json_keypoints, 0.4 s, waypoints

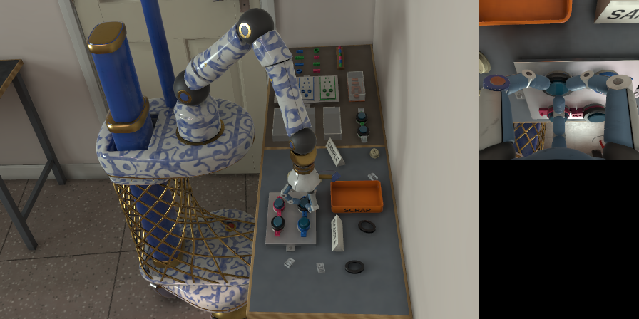R 400 -238 788, 0 0 -100, -51 -86 0, 26, tips 0 -23 129, 18 10 129, -18 10 129. Base. Camera 451 -1405 2035, -14 73 -67, 99 10 -11
{"arm": {"points": [400.6, -238.5, 908.4, 412.0, -218.1, 788.4, 388.1, -258.0, 788.4], "thumb": [0.0, -23.1, 129.5], "index": [17.5, 9.7, 129.2], "middle": [-17.9, 10.2, 129.1]}, "base": [0.0, 0.0, 0.000]}

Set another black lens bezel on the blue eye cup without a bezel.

{"arm": {"points": [404.6, -246.6, 930.6, 417.3, -215.2, 810.6, 390.8, -277.5, 810.6], "thumb": [0.0, -32.3, 133.5], "index": [27.6, 15.1, 133.3], "middle": [-27.0, 15.7, 133.2]}, "base": [-0.1, 0.1, 0.000]}
